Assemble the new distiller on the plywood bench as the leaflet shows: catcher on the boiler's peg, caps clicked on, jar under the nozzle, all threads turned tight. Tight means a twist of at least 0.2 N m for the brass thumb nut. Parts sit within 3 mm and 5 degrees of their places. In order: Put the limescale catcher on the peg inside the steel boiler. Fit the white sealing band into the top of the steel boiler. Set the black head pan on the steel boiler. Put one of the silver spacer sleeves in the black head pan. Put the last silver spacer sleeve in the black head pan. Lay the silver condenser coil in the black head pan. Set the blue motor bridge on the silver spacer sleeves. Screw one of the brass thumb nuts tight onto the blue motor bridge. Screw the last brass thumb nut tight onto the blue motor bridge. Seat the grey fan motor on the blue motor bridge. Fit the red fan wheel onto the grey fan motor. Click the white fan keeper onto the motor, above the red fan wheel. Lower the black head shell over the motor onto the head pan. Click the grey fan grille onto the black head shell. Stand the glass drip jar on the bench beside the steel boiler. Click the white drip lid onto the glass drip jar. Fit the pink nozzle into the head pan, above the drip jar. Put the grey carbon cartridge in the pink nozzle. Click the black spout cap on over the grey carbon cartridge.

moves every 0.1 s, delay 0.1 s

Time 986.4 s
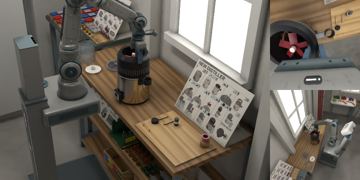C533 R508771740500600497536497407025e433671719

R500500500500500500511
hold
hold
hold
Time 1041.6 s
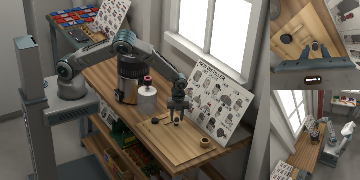C533 R559829688500600500600500504039e492713682

hold
hold
hold
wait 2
R498486502e493493498
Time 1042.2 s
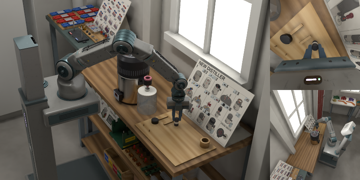C533 R560829688500600500600500504021e492713682

R496470504500499500500
R487455512500498500500
R478448521500496500500
R472445528500495500500
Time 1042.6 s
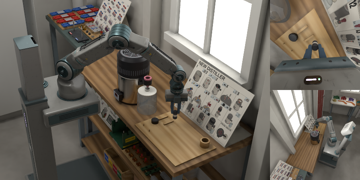C533 R556816692500600500600500506021e487707682

R469445530500495501500
R468447531500495501500
R468446532501494501500
R467446532501494501500
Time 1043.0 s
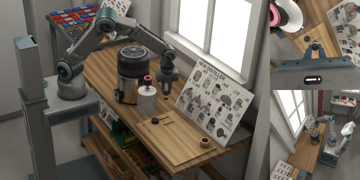C533 R543793704501600499599499514021e471690690

R466448532500494501500
R466452534500494501500
R467457533500494501500
R471473528501495501500
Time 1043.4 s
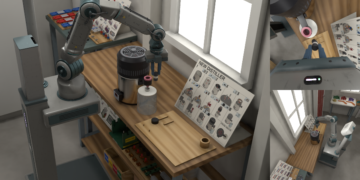C533 R529773717500600499597500523021e453677700

R478491522501496500500
R488509513
R495518506
R498516501
